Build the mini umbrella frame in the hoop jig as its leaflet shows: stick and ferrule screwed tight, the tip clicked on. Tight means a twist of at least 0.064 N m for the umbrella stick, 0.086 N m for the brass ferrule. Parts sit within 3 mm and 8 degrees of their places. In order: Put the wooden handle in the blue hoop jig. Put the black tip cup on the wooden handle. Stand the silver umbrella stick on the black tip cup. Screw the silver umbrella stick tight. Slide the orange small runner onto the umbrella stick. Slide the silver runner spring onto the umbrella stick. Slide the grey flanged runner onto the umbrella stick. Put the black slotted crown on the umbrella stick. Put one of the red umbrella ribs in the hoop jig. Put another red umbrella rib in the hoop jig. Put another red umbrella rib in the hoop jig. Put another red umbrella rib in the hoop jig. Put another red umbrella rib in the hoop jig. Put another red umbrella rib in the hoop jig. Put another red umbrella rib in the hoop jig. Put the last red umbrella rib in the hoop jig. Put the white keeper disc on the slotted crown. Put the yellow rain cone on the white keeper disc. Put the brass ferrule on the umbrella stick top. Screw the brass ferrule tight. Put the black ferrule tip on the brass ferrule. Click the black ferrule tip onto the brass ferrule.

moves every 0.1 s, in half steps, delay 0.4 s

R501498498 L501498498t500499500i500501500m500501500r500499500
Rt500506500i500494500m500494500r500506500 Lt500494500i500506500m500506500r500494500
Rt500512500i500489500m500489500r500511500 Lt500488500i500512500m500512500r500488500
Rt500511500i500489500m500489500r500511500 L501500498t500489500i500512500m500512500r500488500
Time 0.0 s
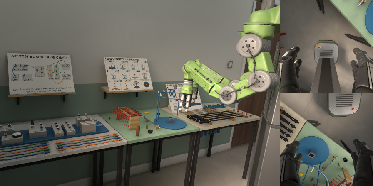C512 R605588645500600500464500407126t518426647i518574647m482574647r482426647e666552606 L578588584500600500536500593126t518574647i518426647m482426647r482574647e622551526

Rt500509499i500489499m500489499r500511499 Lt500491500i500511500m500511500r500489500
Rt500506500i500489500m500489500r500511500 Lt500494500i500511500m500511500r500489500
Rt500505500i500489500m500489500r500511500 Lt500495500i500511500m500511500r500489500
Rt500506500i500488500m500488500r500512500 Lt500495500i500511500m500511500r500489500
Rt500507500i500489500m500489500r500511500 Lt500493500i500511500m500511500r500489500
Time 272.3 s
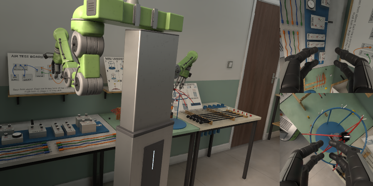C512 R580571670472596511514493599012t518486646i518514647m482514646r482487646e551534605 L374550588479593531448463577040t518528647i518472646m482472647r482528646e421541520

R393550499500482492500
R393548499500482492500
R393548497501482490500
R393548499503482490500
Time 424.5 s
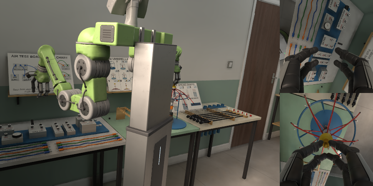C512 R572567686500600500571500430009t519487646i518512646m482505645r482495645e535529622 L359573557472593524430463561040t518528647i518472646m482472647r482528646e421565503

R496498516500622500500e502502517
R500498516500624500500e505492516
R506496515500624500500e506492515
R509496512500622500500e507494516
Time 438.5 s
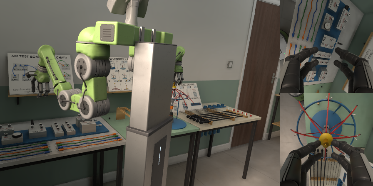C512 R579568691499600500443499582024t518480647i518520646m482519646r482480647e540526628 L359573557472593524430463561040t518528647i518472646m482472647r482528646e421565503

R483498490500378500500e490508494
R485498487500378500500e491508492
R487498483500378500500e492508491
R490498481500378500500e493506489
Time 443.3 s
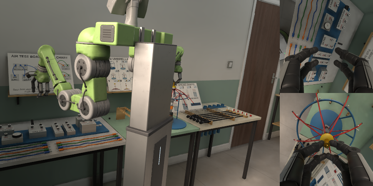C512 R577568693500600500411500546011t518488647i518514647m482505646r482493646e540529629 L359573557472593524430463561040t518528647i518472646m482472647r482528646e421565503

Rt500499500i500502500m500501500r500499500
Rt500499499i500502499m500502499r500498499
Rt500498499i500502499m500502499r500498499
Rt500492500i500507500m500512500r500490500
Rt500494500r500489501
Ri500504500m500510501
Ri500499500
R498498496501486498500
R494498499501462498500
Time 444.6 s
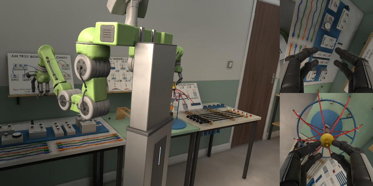C512 R577568692500600500410500543025t518480646i518521646m482519647r482481647e540529629 L359573557472593524430463561040t518528647i518472646m482472647r482528646e421565503

hold
hold
hold
R502498497
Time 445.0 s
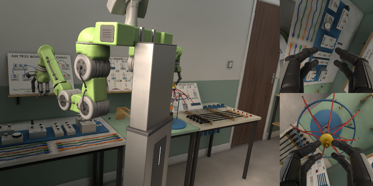C512 R575568693500600500400500504024t518480646i518520646m482520647r482480647e539527628 L359573557472593524430463561040t518528647i518472646m482472647r482528646e421565503

hold
R499498497
R497498498t500505500i500496500m500495500r500505500
hold
Ri500495500m500495500r500505500
Rt500505500i500495500m500495500r500505500
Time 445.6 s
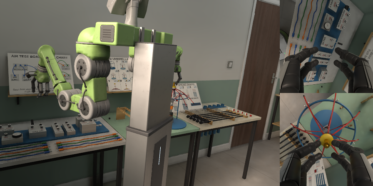C512 R575568693500600500400500501024t518480646i518520646m482520647r482480647e539527628 L359573557472593524430463561040t518528647i518472646m482472647r482528646e421565503

Ri500495500m500495500r500505500
Rt500505500i500495500m500495500r500505500
Rt500499500i500501500m500495500r500505500
Rm500495500r500505500
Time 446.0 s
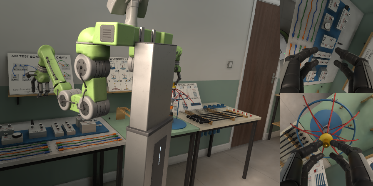C512 R575568693500600500400500501016t518484646i518517646m482515647r482485647e538527628 L359573557472593524430463561040t518528647i518472646m482472647r482528646e421565503

Ri500500499m500494500r500505500
Rt500508497i500490496m500492496r500508496
Rt500521490i500471485m500475484r500525484
Rt500531482i500459473m500462470r500538471
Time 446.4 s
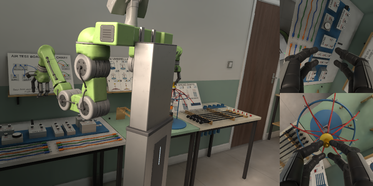C512 R575568693500600500400500501013t518486647i518515647m482509647r482491647e538527628 L359573557472593524430463561040t518528647i518472646m482472647r482528646e421565503

Ri500459472
Ri500460473
Rm500464473
hold
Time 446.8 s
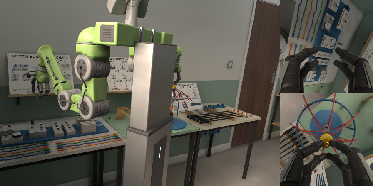C512 R575568693500600500400500501009t518488646i518513646m482505645r482495645e538527628 L359573557472593524430463561040t518528647i518472646m482472647r482528646e421565503

R505496496500526500500
R513496494500574500500
R517496491502610501500e512508502
R517496487502620501500t501531480i500457468m500461468r500539468e511502497
R514496483500622500500i500456467m500460467r500540467e507500495
R509496480499622502500e506500494
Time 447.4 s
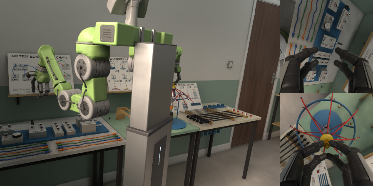C512 R575568693500600500401500515007t518489646i518512646m482505645r482495645e538527629 L359573557472593524430463561040t518528647i518472646m482472647r482528646e421565503

R506496478500622500500e503502490
R504498477500622500500e498506487
R499498477500622500500e500506488
R496498479501622503500e497504489
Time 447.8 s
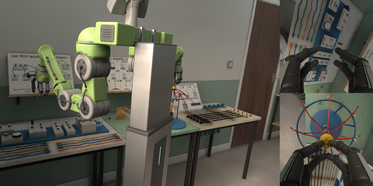C512 R579568691500600500448500585007t519489646i518512645m482505645r482495645e540529628 L359573557472593524430463561040t518528647i518472646m482472647r482528646e421565503

R490498481501622503500e494504490
R488496481499622502500e492506491
R489496487500596500500
R495496493500550500500
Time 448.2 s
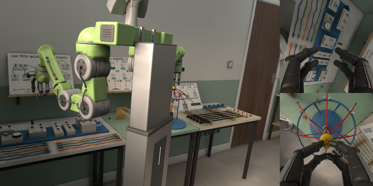C512 R579568687500600500533500594007t519489645i518512645m482505645r482495645e540530625 L359573557472593524430463561040t518528647i518472646m482472647r482528646e421565503

hold
hold
hold
hold
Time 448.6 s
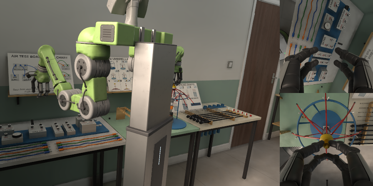C512 R577568685500600501589499546007t518489645i518512645m482505645r482495645e539532623 L359573557472593524430463561040t518528647i518472646m482472647r482528646e421565503

Rt500517491i500474487m500477486r500523486
Rt500499500i500499500m500499500r500501500
Ri500501500m500501500r500499500
Rt500499500i500501500m500501500r500499500
Rt500499499i500501499m500501499r500499499
Rt500498499i500502499m500502499r500498499
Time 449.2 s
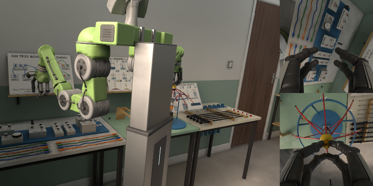C512 R577568685500600500590500544007t518489646i518512646m482505645r482495645e539532623 L359573557472593524430463561040t518528647i518472646m482472647r482528646e421565503

Rt500493500i500507500m500510500r500490500
Rm500511501r500489501
Rt500496501i500504501m500510502r500490502
Ri500500501
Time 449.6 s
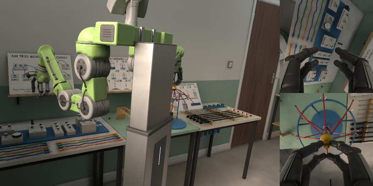C512 R577568685500600500590500544013t518486646i518515646m482507645r482493645e539532623 L359573557472593524430463561040t518528647i518472646m482472647r482528646e421565503

R501498498500486500500r500497501
R504498500500460500500i500499500
R508498502500442500500m500501500
R508498502500438500500
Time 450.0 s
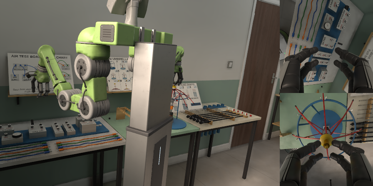C512 R577568685500600500590500544025t518480646i518521646m482518646r482482646e539532623 L359573557472593524430463561040t518528647i518472646m482472647r482528646e421565503

R506498501500450500500
R503500499500474500500
hold
hold
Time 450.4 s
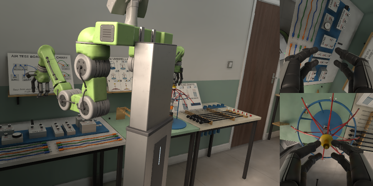C512 R578568685500600500573500569024t518480646i518520647m482519647r482480647e539531623 L359573557472593524430463561040t518528647i518472646m482472647r482528646e421565503

hold
hold
hold
R502498497
hold
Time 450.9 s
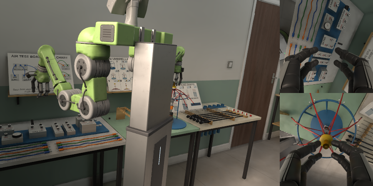C512 R578568686500600500560500580024t518480646i518520647m482520647r482480647e539529624 L359573557472593524430463561040t518528647i518472646m482472647r482528646e421565503

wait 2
R501498494
R505498491t500502500i500497500m500497500r500503500
Rt500504500i500495500m500495500r500505500
Rt500504500m500495500r500505500
Rt500504500i500495500m500495500r500505500
Rt500504500i500495500m500495500r500505500
Rt500504500i500495500m500495500r500505500
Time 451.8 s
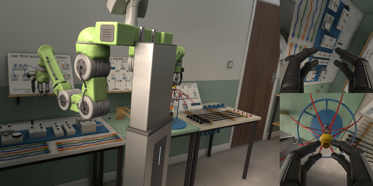C512 R579568685500600500560500580023t518480646i518519647m482520647r482481647e540529623 L359573557472593524430463561040t518528647i518472646m482472647r482528646e421565503

R500498496t501500500i500499500m500494500r500505500
Rm500494500r500505500
R500500496t500499500i500500499m500494500r500505500
Rt500501499i500497499m500499499r500501499
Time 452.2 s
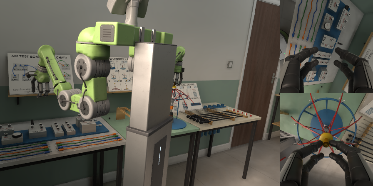C512 R579568685500600500560500580013t518485646i518514647m482514647r482487647e540529623 L359573557472593524430463561040t518528647i518472646m482472647r482528646e421565503

Rt500514494i500479490m500482490r500518490
Rt500526486i500463477m500466476r500534476
Rt500534479i500455466m500458465r500542466
hold
